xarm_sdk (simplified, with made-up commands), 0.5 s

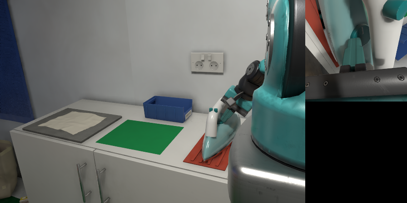R 456 -655 102, 54 1 -84, 84 1 54, 0. Camera 251 197 459, 47 -82 -32, -88 -48 -7
arm.set_servo_cartesian([455.6, -655.0, 101.9, 147.1, -0.3, 91.1])
arm.set_gripper_position(0)

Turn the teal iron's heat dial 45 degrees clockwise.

arm.set_servo_cartesian([459.6, -643.4, 93.4, 147.2, -0.1, 91.0])
